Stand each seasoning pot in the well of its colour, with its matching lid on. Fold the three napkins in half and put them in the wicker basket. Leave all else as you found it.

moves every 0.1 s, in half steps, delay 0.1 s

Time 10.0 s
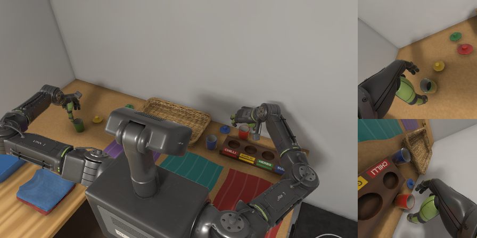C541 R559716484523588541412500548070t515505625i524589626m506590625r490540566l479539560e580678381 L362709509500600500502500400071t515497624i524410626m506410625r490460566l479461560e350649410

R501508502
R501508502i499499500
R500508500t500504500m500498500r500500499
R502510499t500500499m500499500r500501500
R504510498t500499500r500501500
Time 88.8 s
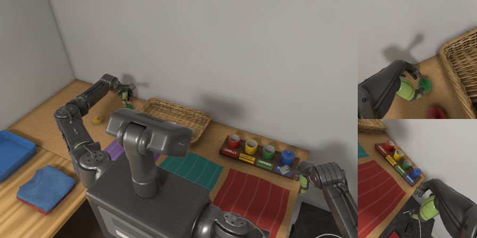C541 R590702393500600500524500597043t515518624i524576626m506576625r490540566l478539559e589663294 L418725547500600500476500403032t515476624i524429625m506430625r490460566l478461560e382670454

L499508498e500496500
L499508498
L499508498
L500508500
L500510500
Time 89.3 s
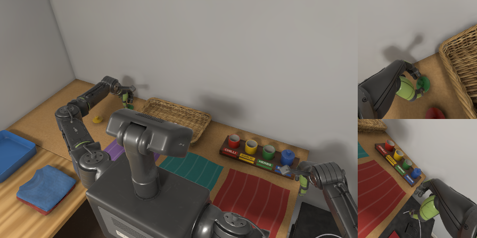C541 R590702393500600500524500597043t515518624i524576626m506576625r490540566l478539559e589663294 L418727547500600500476500403032t515476624i524429625m506430625r490460566l478461560e382670454

L499508498
L501506497
hold
L499500498
hold
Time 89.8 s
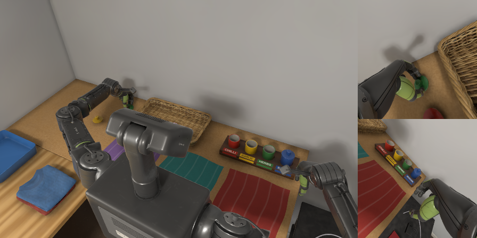C541 R590702393500600500524500597043t515518624i524576626m506576625r490540566l478539559e589663294 L418730547500600500476500403032t515476624i524429625m506430625r490460566l478461560e383671454

hold
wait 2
L502498499
L504498498
hold
L501498497
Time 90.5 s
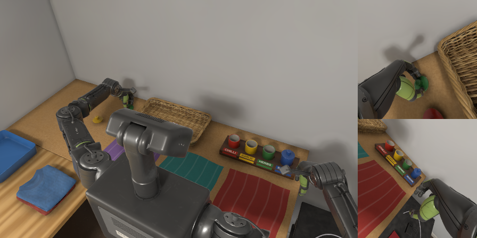C541 R590702393500600500524500597043t515518624i524576626m506576625r490540566l478539559e589663294 L418730547500600500476500403032t515476624i524429625m506430625r490460566l478461560e383671454

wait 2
Lt500496500i500504500m500505500
hold
Lm500505500
Lt500497500i500504500m500505500
Lt500497500m500505500
